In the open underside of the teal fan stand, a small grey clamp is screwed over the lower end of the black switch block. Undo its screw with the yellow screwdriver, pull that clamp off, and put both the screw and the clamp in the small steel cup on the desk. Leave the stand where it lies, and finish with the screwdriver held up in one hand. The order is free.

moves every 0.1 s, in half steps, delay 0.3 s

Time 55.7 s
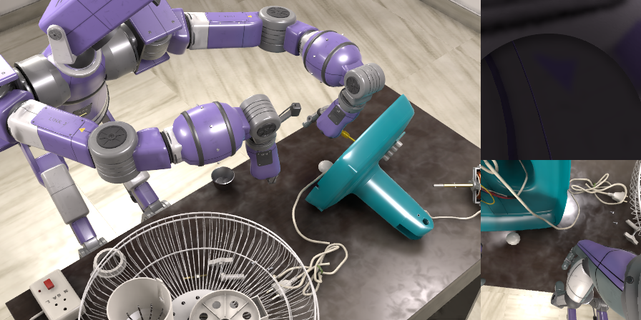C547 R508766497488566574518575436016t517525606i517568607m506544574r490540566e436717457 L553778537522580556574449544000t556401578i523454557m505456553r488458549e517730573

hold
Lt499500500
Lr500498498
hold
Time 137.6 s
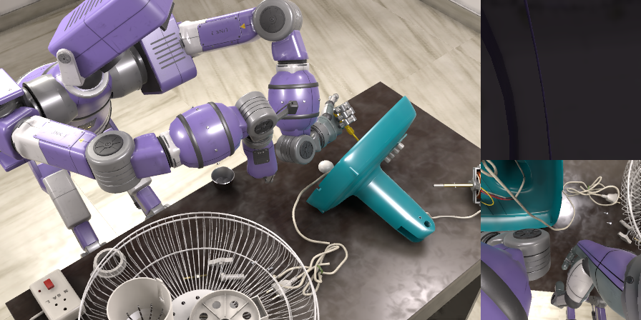C547 R506764495489567573517574435016t517525606i517568607m506544574r490540566e435719452 L567754532586460532494430429000t554400578i523454556m505456552r487458547e517701541

hold
hold
L501498497503502497500
L502496495505502496500
L502498495506502495500
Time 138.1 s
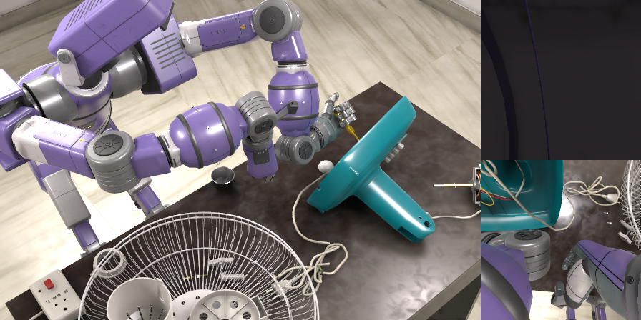C547 R506764495489567573517574435016t517525606i517568607m506544574r490540566e435719452 L567754532586460531494431428000t554400578i523454556m505456552r487458547e517701540

L501498497
L502500499
L502502499498500501500
L502502499497498503500
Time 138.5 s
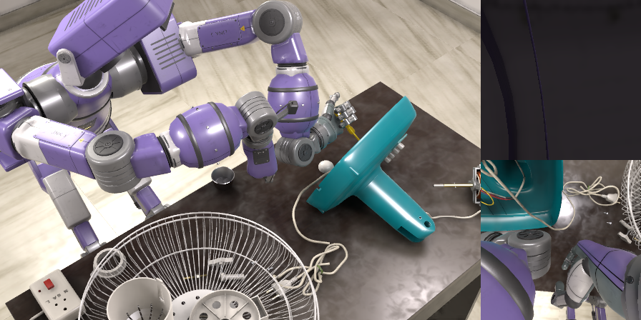C547 R506764495489567573517574435016t517525606i517568607m506544574r490540566e435719452 L567753531585456529490434426000t554400578i523454556m505456552r487458547e517702538

L502502499
hold
hold
L502500499499500498500
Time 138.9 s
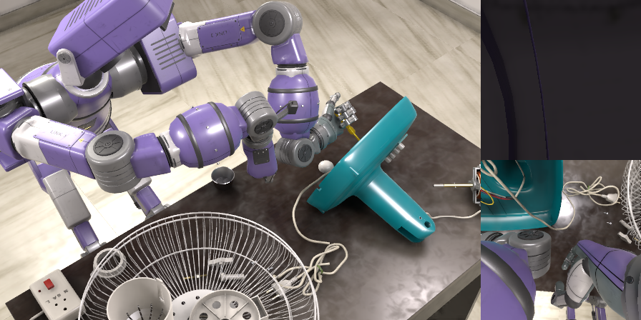C547 R506764496489567573517574435016t517525606i517568607m506544574r490540566e435719452 L567754531586457529492433426000t554400578i523454556m505456552r487458547e517702539

hold
hold
hold
L501504502497498503500
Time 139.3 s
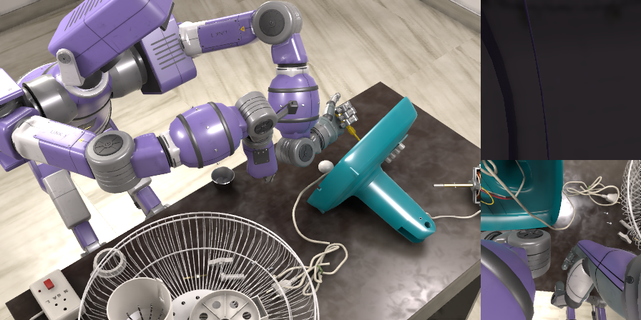C547 R506764495489567573517574435016t517525606i517568607m506544574r490540566e435719452 L568754531585457529491433427000t554400578i523454556m505456552r487458547e517702539

L502506504493496508500
L503506505491494509500
L503506505488494508500
L502506504488494508500
L502506504491494509500
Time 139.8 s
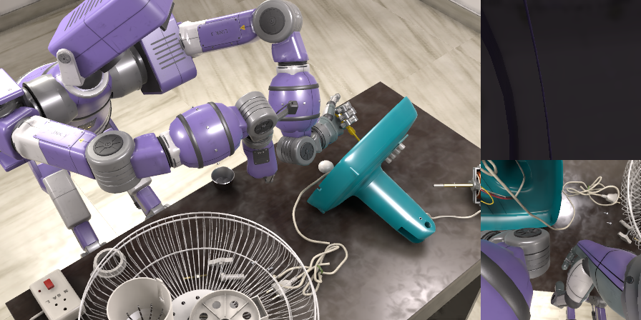C547 R506764495489567573517574435016t517525606i517568607m506544574r490540566e435719452 L568755532586463534497429430000t554400578i523454556m505456552r487458547e517702541

L502506504493496508500
L502504504492496506500
L501502502
hold
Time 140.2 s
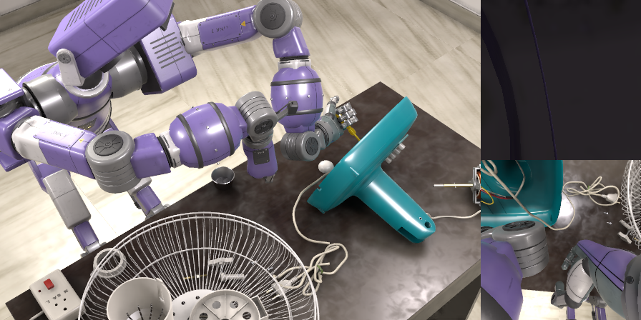C547 R506764495489567573517574435016t517525606i517568607m506544574r490540566e435719452 L568757533587471539504424435000t554400578i523454556m505456552r487458547e517701543

hold
hold
L499504503493496508500
L498510505484490514500
L497516508477484522500
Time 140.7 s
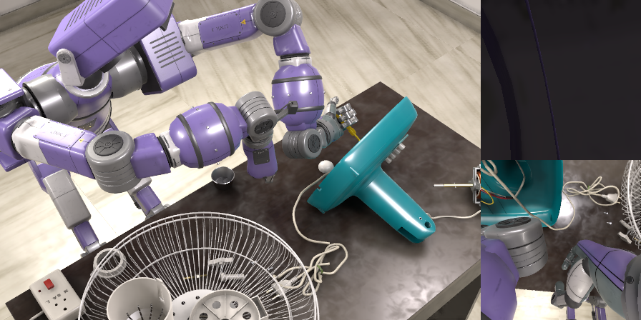C547 R506764495489567573517574435016t517525606i517568607m506544574r490540566e435719452 L568757533587472541505423437000t554400578i523454556m505456552r487458547e517701544

L494518507471480527500
L493520508467478529500
L492522506467480529500
L491522504467480529500
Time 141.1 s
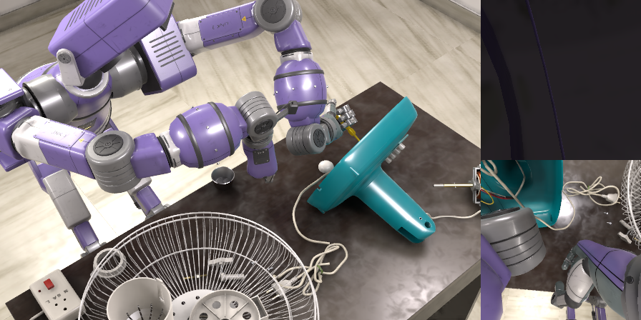C547 R506764495489567573517574435016t517525606i517568607m506544574r490540566e435719452 L568760535585488551519417448000t554400578i523454556m505456552r487458547e517701550

L490522502468478530500
L489520501466478531500
L488520499467480529500
L487520500467480529500
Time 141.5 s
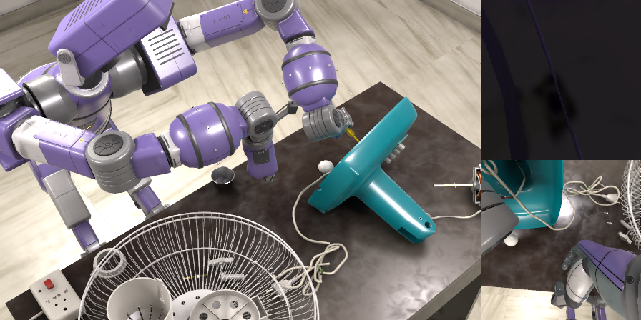C547 R506764496490567573517574435016t517525606i517568607m506544574r490540566e435719452 L565767537574524563547415477000t554400578i523454556m505456552r487458547e518703557

L486520498466480531500
L485518496466480531500
L486516493467480529500
L485516491467480529500
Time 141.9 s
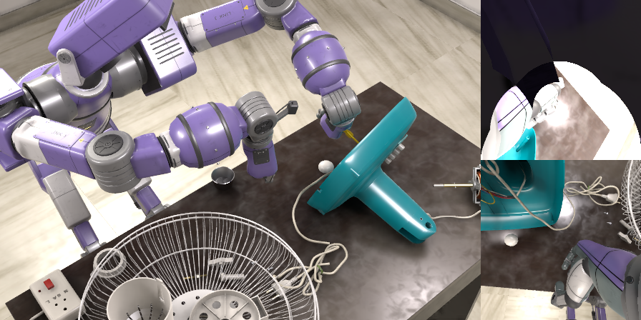C547 R506764495490567573517574435016t517525606i517568607m506544574r490540566e435719452 L561772537555554563566425506000t554400578i523454556m505456552r487458547e518706564

L483516492467480529500
L484514490465480529500
L484512490465480529500
L483510488465480529500
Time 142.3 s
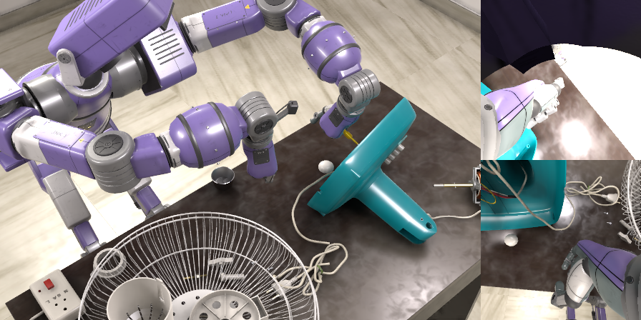C547 R506764495489567573517574435016t517525606i517568607m506544574r490540566e435719452 L558776535535575555577443529000t554400578i523454556m505456552r487458547e518711568

L483510488465480529500
L485508487465480529500
L484504485465480529500
L484500485467480529500
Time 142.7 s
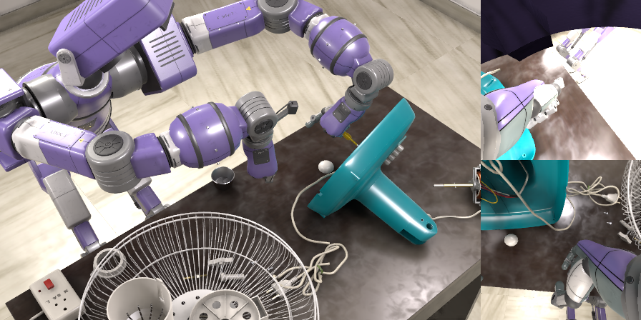C547 R506764495490567573517574435016t517525606i517568607m506544574r490540566e435719452 L553780531506593535580474554000t554400578i523454556m505456552r487458548e518715572

L484498485468480530500
L486496484467480533500
L487494486467478533500
L489490485469478532500
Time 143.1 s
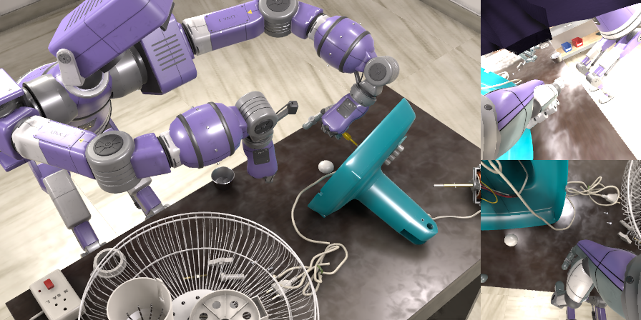C547 R506764495489567573517574435016t517525606i517568607m506544574r490540566e435719452 L548780527481598512574506567000t554400578i523454556m505456552r487458548e519720573

L489488485469478532500
L490488483468478530500
L492486484468476530500
L495484485469476532500
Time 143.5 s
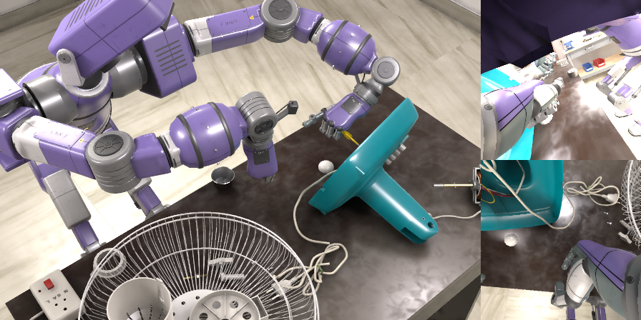C547 R506764495489567573517574435016t517525606i517568607m506544574r490540566e435719452 L545778523458590485557539572000t554400578i523454556m505456552r487458548e519725574

L495482485469476532500
L497482484469476532500
L498480486469476532500
L500480487469474532500
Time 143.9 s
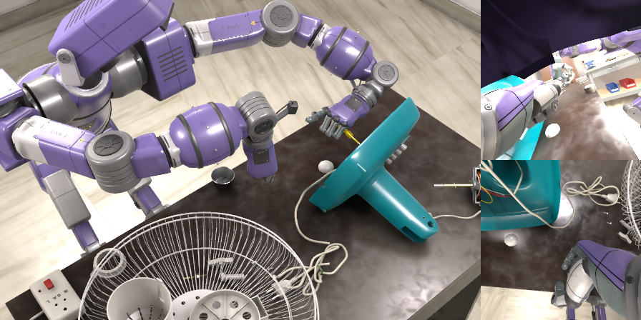C547 R506764495489567573517574435016t517525606i517568607m506544574r490540566e435719452 L543775519445574462536562569000t554400578i523454556m505456552r487458548e518729576

L501480488472474530500
L502480490477478526500
L503482492485484520500
L503490497492490512500
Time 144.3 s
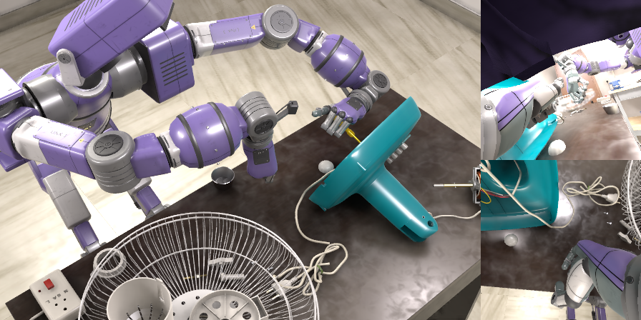C547 R506764495489567573517574435016t517525606i517568607m506544574r490540566e435719452 L542770515438549439508582557000t554400578i523454556m505456552r487458548e517733579

hold
L500500500
hold
L500500500502502499500
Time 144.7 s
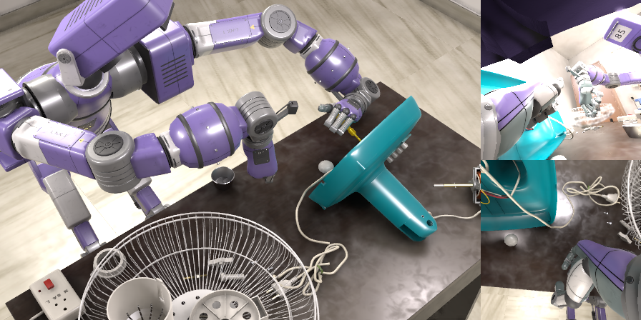C547 R506764495489567573517574435016t517525606i517568607m506544574r490540566e435719452 L543766513439536429492586550000t554400578i523454556m505456552r487458547e517734581

L500502504508506494500
L498504505516512488500
L499506507520516486500
L499504507520516486500
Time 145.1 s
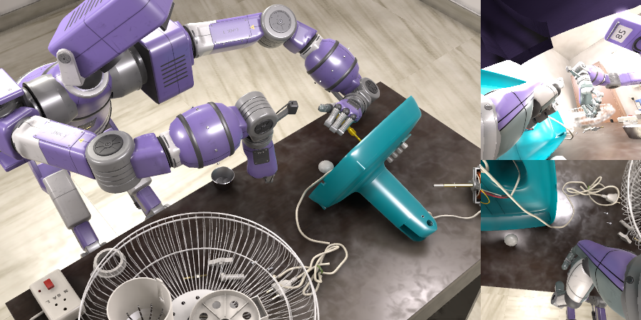C547 R506764495489567573517574435016t517525606i517568607m506544574r490540566e435719452 L543766513438538431495585552000t554400578i523454556m505456552r487458547e517733580

L497500508
L493496508505504496500
L492496510503502497500
L492500510506506493500
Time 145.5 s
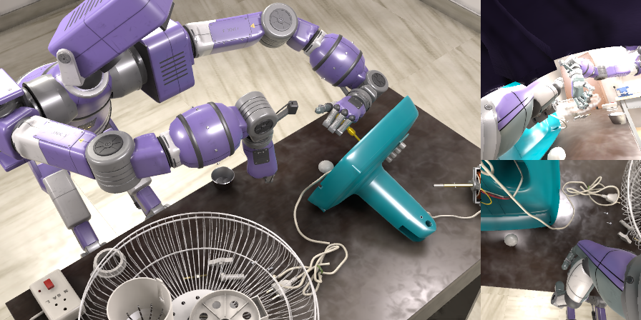C547 R506764495489567573517574435016t517525606i517568607m506544574r490540566e435719452 L542768515436552443508578562000t554400578i523454556m505456552r487458547e517731579

L497514517519518478500
L502526523532530459500
L511534533546542441500
L518538540557550427500
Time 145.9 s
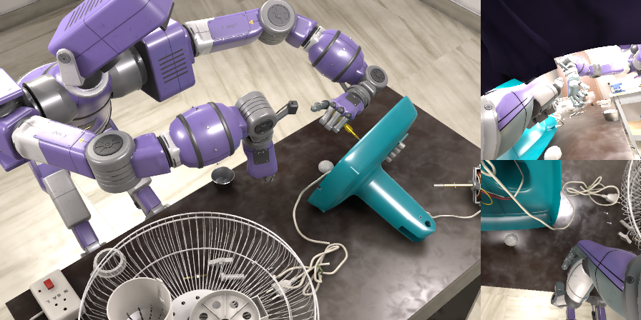C547 R506764496489567573517574435016t517525606i517568607m506544574r490540566e435719452 L540769518437560451518573566000t554400578i523454556m505456552r487458547e517730580

L527534545564552420500
L536524545568552418500e496458500
L540506539570548423500
L543490535576548425500
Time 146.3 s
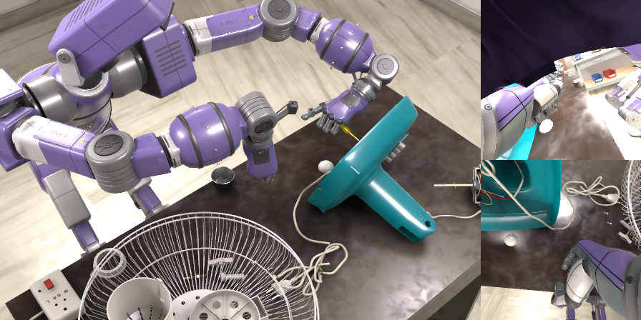C547 R506764495489567573517574435016t517525606i517568607m506544574r490540566e435719452 L546779530476597506572514568000t554400578i523454556m505456552r487458547e518722577

L541474527576546427500
L539466522578546426500
L533466514575542424500e500458458
L528466507571540421500e501464453
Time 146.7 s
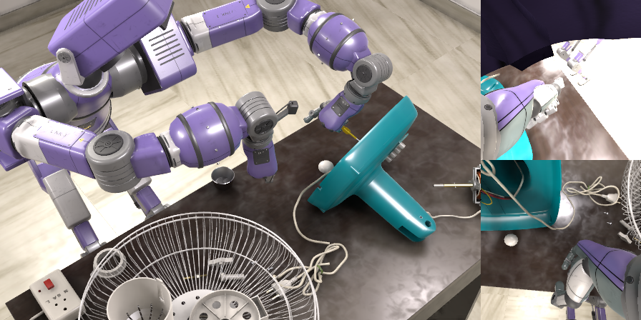C547 R506764495489567573517574435016t517525606i517568607m506544574r490540566e435719453 L558775539537576554577442528000t554400578i523454556m505456552r487458547e517712573

L521468497569540415500e504472437
L513470490564536415500
L504476485558530425500
L500480485548524436500
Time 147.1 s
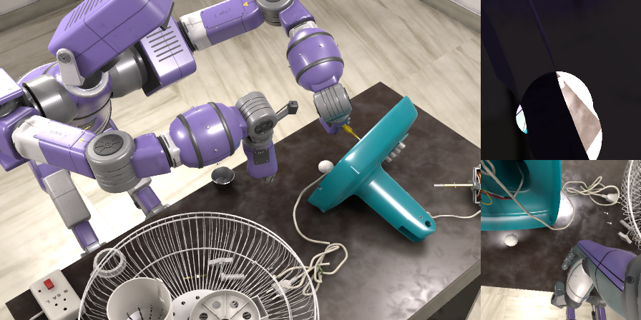C547 R506764496489567573517574435016t517525606i517568607m506544574r490540566e435719453 L565765540580507559529409471000t554400578i523454556m505456552r487458547e517704563

L494486487535516453500
L493492490525510469500
L496496495513504485500
L499500498505500496500
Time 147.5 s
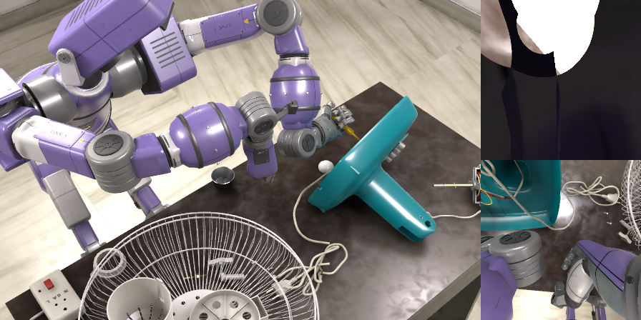C547 R506764495489567573517574435016t517525606i517568607m506544574r490540566e435719453 L565759537581458542488419443000t554400578i523454556m505456552r487458547e518705545

hold
L500500500500500500500
hold
L497500499503502497500
